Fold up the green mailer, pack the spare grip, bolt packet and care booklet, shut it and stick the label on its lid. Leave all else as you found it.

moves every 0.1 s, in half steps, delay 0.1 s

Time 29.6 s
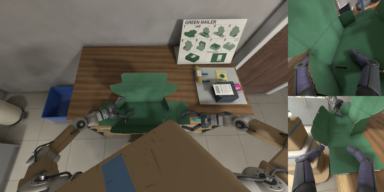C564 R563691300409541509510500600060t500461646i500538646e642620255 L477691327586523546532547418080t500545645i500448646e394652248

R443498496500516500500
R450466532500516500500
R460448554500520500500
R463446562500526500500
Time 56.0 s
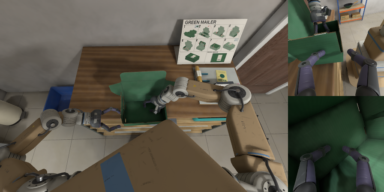C564 R508693322453588497420460545031t500477645i500525646e587610303 L467670299587549508500517401060t500539646i500463646e374630248

L526506501529542533500i500499500
L528508497528540535500e542484581
L531516494524532539500i500499501e546472582
L532524493521524547500e556462589
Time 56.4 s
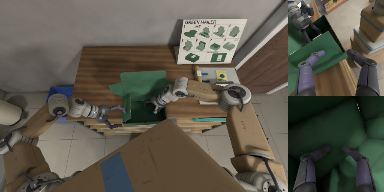C564 R508693322454588496420460545031t500477645i500525646e587610303 L471671299574568497466533412060t500539646i500462646e382628265

L530532492515516553500e573454597
L523534493510514555500e591446600
L511532494508518550500e589442584
L503528499509526544500i500502500e582440566
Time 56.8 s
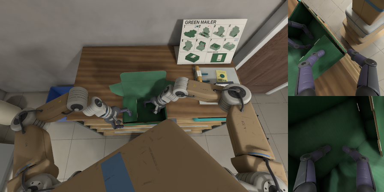C564 R508693322453588497420460545031t500477645i500525646e587610303 L476678298545589498443526422062t500539646i500460647e396619283

L495522506511534534500e564440547
L492518514514538526500i500503500e553448533
L490516526511530518500e537458521
L491512535508522512500e527466514
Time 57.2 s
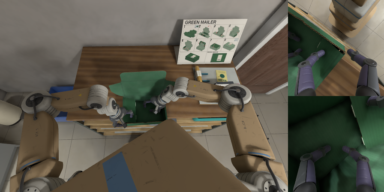C564 R508693322453588497421460545031t500478645i500525646e587610303 L474683300521598499422516439061t500539646i500461647e409607294

L495508526506512507500i500503500
L498502510
hold
hold
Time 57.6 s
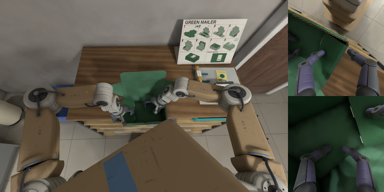C564 R508693322453588496420460545031t500478645i500525646e587610303 L473685305515599501415514449062t500539646i500461647e413603296

L498506505500506500500t500495500i500501500
L496512514501512498500e498494499
Rt500475505 L496516518502516496500t500495500i500500499e500490500
L497514521503518497500t500495500i500501500e500494500
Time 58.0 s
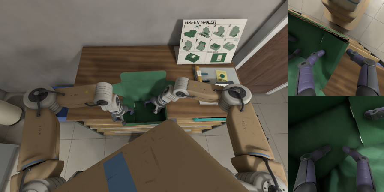C564 R508693322453588497421460545031t500478645i500525646e587610303 L473686306516599501413514453058t500535646i500460647e413602296

L497514521504522500500t500495500i500501500
L497514521504526502500t500495500i500501500
L497514521505530504500t500495500i500501500
L497516521506532507500t500495500i500501500
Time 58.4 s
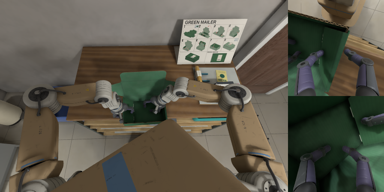C564 R508693322453588497421460545031t500477645i500525646e587610303 L472689311517599501407516467054t500530646i500459646e413602296

L500514520505530509500t500495500i500501500
L499512517503528508500t500495500i500501500
L495508511502518505500t500495500
L493502506501508503500t500495500i500501501
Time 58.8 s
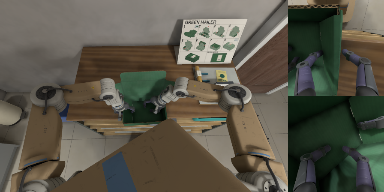C564 R508693322453588496421460545031t500477645i500525646e587610303 L472692315512599500401512489050t500524646i500457646e418602297

L491500500t500495500
L492500499502500501500t500495500i500501500
L492500499t500495500i500501500
L494498499t500495500i500500499
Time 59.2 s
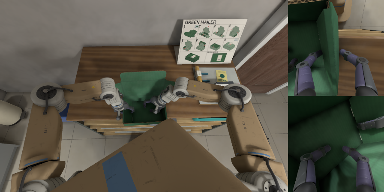C564 R508693322453588497421460545031t500477645i500525646e587610303 L471693316511599501401511493046t500517646i500455647e418602297

Lt500495500i500501500
L496498498t500495500i500501500
Lt500495500i500501500
Lt500495500i500501500
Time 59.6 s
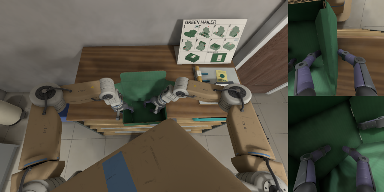C564 R508693322453588496421460545031t500477645i500525646e587610303 L470692316511599501401511493043t500511646i500452646e417602297

Lt500496498i500509500
Lt500487493i500526498
Lt500479487i500541492
L503498499t500477486i500539491
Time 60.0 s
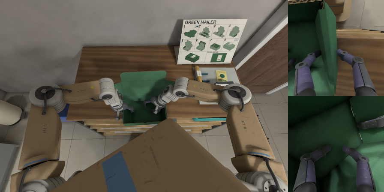C564 R508693322453588496420460545031t500477645i500525646e587610303 L469693316511599501401511493035t500508646i500456646e417602297

Lt500474485i500531490
Lt500472485i500529491
hold
Lt500475486i500530491
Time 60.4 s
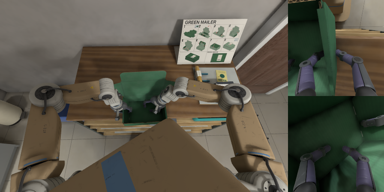C564 R508693322453588496420460545031t500477645i500525646e587610303 L469693316510599501401510493020t500504645i500468645e417602297

hold
Rt500475504
Lt500476485i500525491
hold
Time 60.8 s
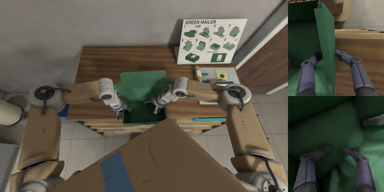C564 R508693322453588497420460545031t500477645i500525646e587610303 L468693316510599501401510493013t500502645i500473645e417602297

Lt500476485i500521493
L509494500t500476485i500519494
L506494501t500477485
L504494500i500515494
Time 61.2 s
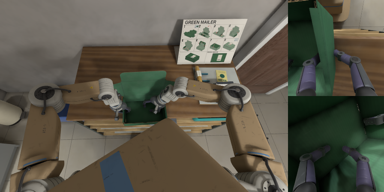C564 R508692322454588497420460545032t500476645i500525646e587610303 L468693316510600501401510493003t500499644i500479644e417602297

Rt500477505 L504494500
L504492500i500517494
Lt500480486
Lt500479486i500524490
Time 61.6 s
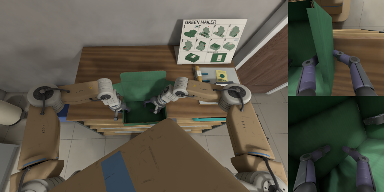C564 R508693322453588496420460545031t500477645i500525646e587610303 L467693316510599501401510493003t500497643i500477644e416602297

hold
R504518495t500473504i500503500
R506500496t500472504
R511470494
R518434489498504504500
R523406488497508507500t500488500
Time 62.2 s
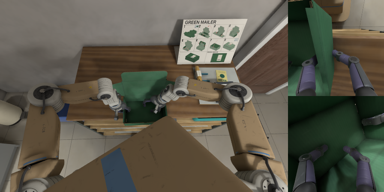C564 R509690322454588497420460545049t500462648i500527646e589608303 L468693316511599501401511493003t500496643i500476644e416602297

R529394489493512510500t500513498e554446492
R541402492486518511500t500520498 L504500502
R568422496478526514500t500518498 L510500511t500481488i500527490
R590446501471532515500 L522498525500502500500
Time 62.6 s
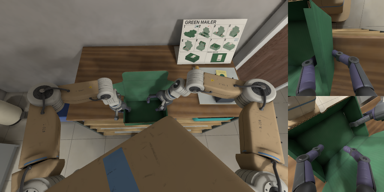C564 R515670321448585497428457554049t500462647i500528646e600599301 L468693316511599501401511493003t500495643i500476644e416602297

R602466502467536516500 L531498534
R608476503467540516500 L534498542500502500500
R608480503467540516500 L535500544500502500500
R606480504467538516500 L533500543500504500500
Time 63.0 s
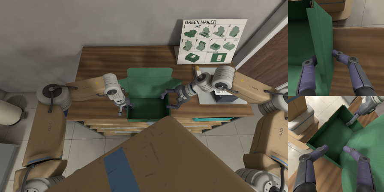C564 R535662321437578494450465579040t500471646i500528646e621600290 L474693323511599500401511494003t500495643i500476645e423602299

R604482503464538517500e557500438 L530500540
R607482502464540517500 L525498533503502499500
R602480502467538516500 L512498517
R591482502470534513500
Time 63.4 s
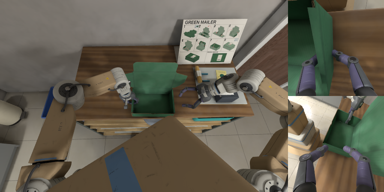C564 R557658323427568496478483596040t500471646i500528646e635600276 L480693332511599500401511496003t500495644i500476645e435602300

R570486501478528510500 L498498499
R546490501484518506500
R521494498492508503500
hold
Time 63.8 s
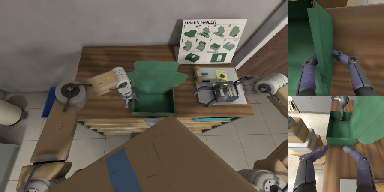C564 R573655324421562500499499600040t500471646i500528646e640601268 L481693333511599500401511497003t500495643i500476645e435602300

hold
hold
hold
R497496497 L497496497
R496496494 L496496494
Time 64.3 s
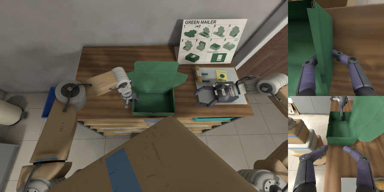C564 R574655324421561500500500600040t500471646i500528646e640601268 L481693333511599500401511497003t500495643i500476645e435602300

L494496495
R495496496 L495496496
hold
hold
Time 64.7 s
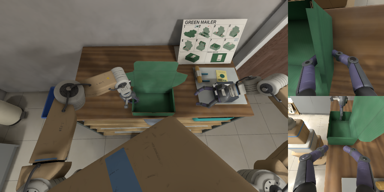C564 R573655323421562500500500600040t500471646i500528646e641601267 L480693333511599501401511497003t500495643i500476645e435602300

B500499501
B499493505
B499483513
B498471523
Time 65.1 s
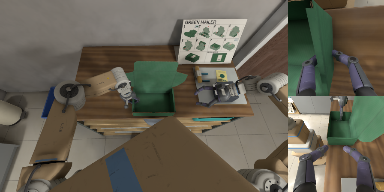C564 R573654324421562499499500600040t500471646i500528646e641601268 L481693332511599501401511496003t500495643i500476645e435602299

Lt500482488i500528489 B497461532
B497452539
B497445543
B497439548
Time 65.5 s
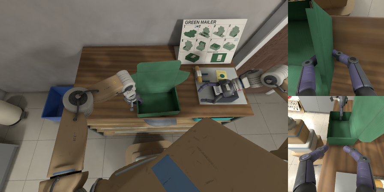C564 R581654329422562492489500599040t500471646i500528646e652601279 L488693329511599502402511486003t500495644i500476645e444602293

B497437550
B497438550
B497438549
B497444544
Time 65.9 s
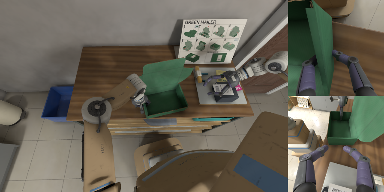C564 R591655340424561480475500597040t500471646i500528646e668601300 L499693325510599503405511472003t500495644i500476645e461602283

B497450539
L497498497 B497459532
B497469525
B498482515
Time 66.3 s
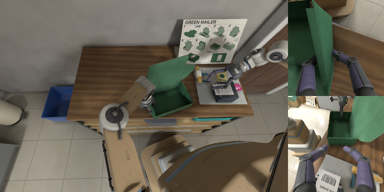C564 R598655348426561472465500594040t500471646i500528646e680601318 L508693324510599504408511462003t500495644i500476645e475602277

hold
hold
hold
hold
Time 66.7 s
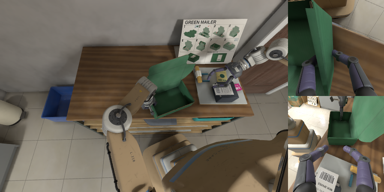C564 R598654349427562471463500593040t500471646i500528646e682601322 L509693323510599504409511460003t500495644i500476645e478602276

hold
hold
hold
hold
R499498502507494494500t500498500i500502500 Lt500488492i500520493
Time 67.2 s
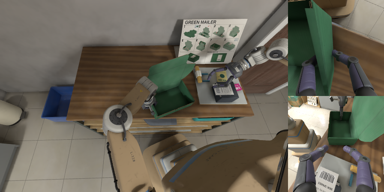C564 R599655349427561471463500593040t500471646i500528646e682601322 L509693324510599504409511460003t500495644i500476645e479602276

R499502506516486490500 L500496496t500496498i500506499
R498504510525476483500 Lt500501500i500499500
R498506514531470479500 L501492498t500503500i500497500
R498506519538466475500 L506482501500502500500t500506500i500495500
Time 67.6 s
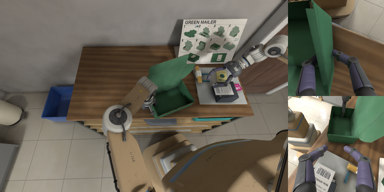C564 R599656351434569471454493589043t500469646i500529647e678598325 L509693323510599504409511460006t500497644i500474645e478602276

R498508519538464473500 L514472502t500530501i500485501
R497508516538464473500e445460524 L514460502498492499500t500529501i500487501
R499508517541462472500e450456519 L512448503497478497500t500523501i500494501
R498508519541464472500e453460516 L505436502496460494500t500508500i500503500e499466502
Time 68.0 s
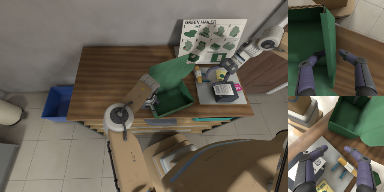C564 R599659355454586477432482571044t500469646i500530647e668591330 L511688325510599504409511459041t500521646i500463646e480599277

R497510516539464472500 L500428500494442493500i500507500e495452498
R497510516541464472500e456468511 L495436487493432492500i500509500e481454489
R499510517540462474500e459468508 L492454474493432490500i500508500e470466480
R499510517540462474500e460474506 L492474465495442491500e459484479
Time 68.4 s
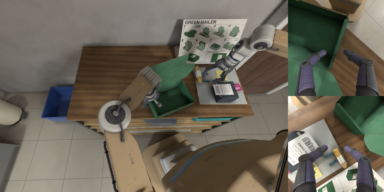C564 R600662360476597495413480544044t500469646i500530647e660584333 L512675325513599505431512429045t500529646i500467646e478591276

R500510515538464473500 L492490465494454493500
R500512515538464473500 L494510475496472494500
R500510515538466475500 L497524488497488497500
R499508513531472479500 L499532493
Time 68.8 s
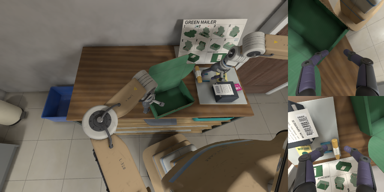C564 R600665365492598518402490514044t500469646i500530647e653580334 L510673319516599507459513410040t500529646i500472646e470590272

R499506506524480485500 L502528496
R499502502512490492500 L500518496500500500500i500499501
R500500500505496498500 L499508493i500498503
L497480492496498500500
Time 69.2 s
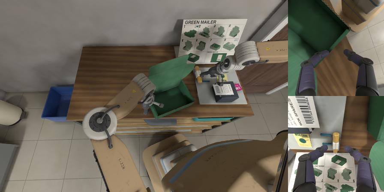C564 R600666367499594534400500498044t500469646i500530647e648579335 L511676319517598508461514409039t500529646i500473644e469592271

L495452491495496496500i500498504
L485444484497484483500i500500501
L472454474494472469500
L464466468494464460500i500501499
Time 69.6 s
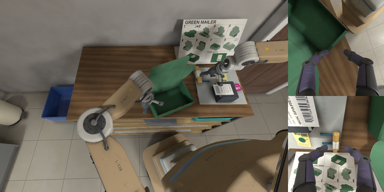C564 R600667368499594534400500497044t500469646i500530647e649579335 L509669318521597507466514407041t500529646i500471648e466590269

L462472467493464457500
L464474468492464459500
L466472469494464460500
L466472469494462460500
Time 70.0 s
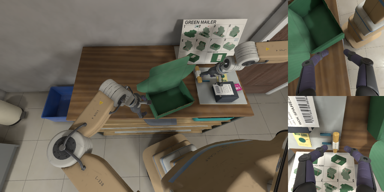C564 R600666368499594534400500498044t500469646i500530647e649579335 L503663312545588511496515401040t500529646i500472647e450595254

L466474469494464460500
L466474469494464460500
L468474470494466460500
L476480476497472468500
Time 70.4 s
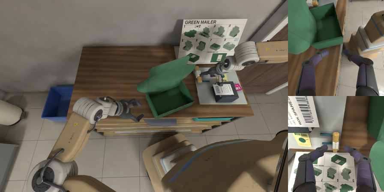C564 R600666368499594534400500498044t500469646i500530647e649579335 L496657306564573523526508404040t500529646i500472647e439602235

L484486482497480477500
L493490490499490488500
hold
L503498499
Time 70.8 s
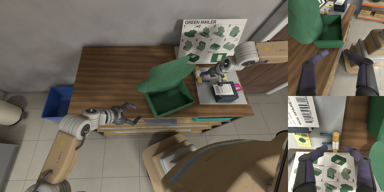C564 R600666368499594534400500498044t500469646i500530647e649579335 L492654303572562532541500409040t500529646i500472647e436606224

hold
hold
hold
R503496499 L505498498
R504496500
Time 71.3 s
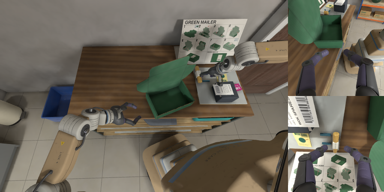C564 R600666368499594534400500498044t500469646i500530647e649579335 L492654303572562532541500409040t500529646i500472647e436606224

L504496500
hold
hold
hold
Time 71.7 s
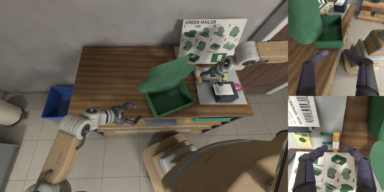C564 R600666368499594534400500498044t500469646i500530647e649579335 L492654303572562532541500409040t500529646i500472647e436606224

R501516512t500497500i500503500
R500536529
R499558546i500503500
R499570555 L503498499
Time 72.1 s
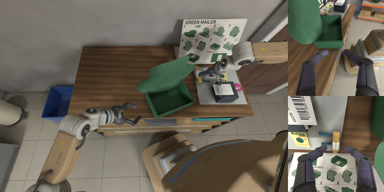C564 R600671372499594534400500498048t500467646i500532646e648582335 L492654303572562532541500409040t500529646i500472647e436606224

R501570547e468544512
R501558531
R499548522502502501500
R501540513
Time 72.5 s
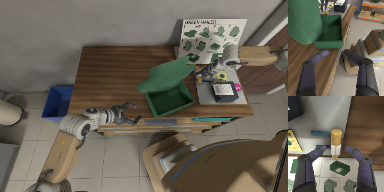C564 R600685381499594534400500498050t500466646i500533646e643590337 L492654303572562532541500409040t500529646i500472647e436606224

R503522508
R502506501
hold
hold
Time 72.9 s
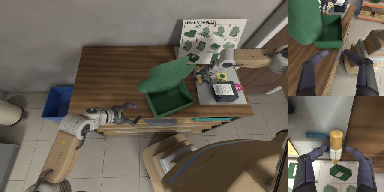C564 R600690383500594534400500499050t500466646i500533646e641594338 L492654303572562532541500409040t500529646i500472647e436606224

R503480499t500498500i500503500
R502458495
R502436477
R502426457i500501500
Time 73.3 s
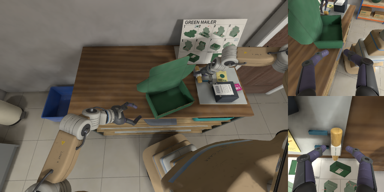C564 R600685382499594534400500499053t500465646i500535646e642592338 L492654303572562532541500409040t500529646i500472647e436606224

R501426439
R503432431e514452489
R503452444
R502466461
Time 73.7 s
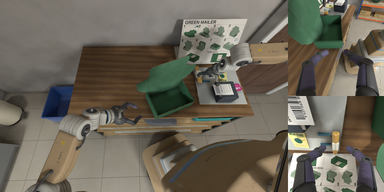C564 R600670370499594535400500498054t500465646i500535646e647583336 L492654303572562532541500409040t500529646i500472647e436606224

R503484479
R501492492
hold
hold
R502514514t500503500i500496500
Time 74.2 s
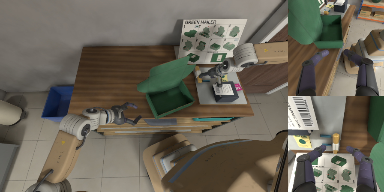C564 R600668367499594534400500499054t500465646i500535646e648580335 L492654303572562532541500409040t500529646i500472647e436606224

R501532531t500507499i500490499
R503552547t500503499i500496499
R503564556t500499500i500501500
R503564547
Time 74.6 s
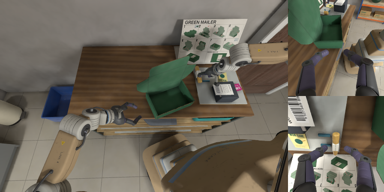C564 R600674373500594534400500499043t500470646i500529646e646584336 L492654303572562532541500409040t500529646i500472647e436606224

R500556533
R502546521
R501538513
R501524507
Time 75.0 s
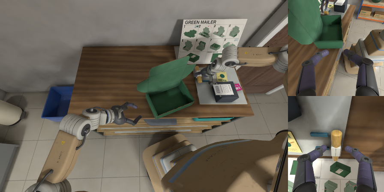C564 R600687381500594534400500499049t500467646i500532646e643593338 L492654303572562532541500409040t500529646i500472647e436606224

hold
hold
hold
Rt500512500i500489500
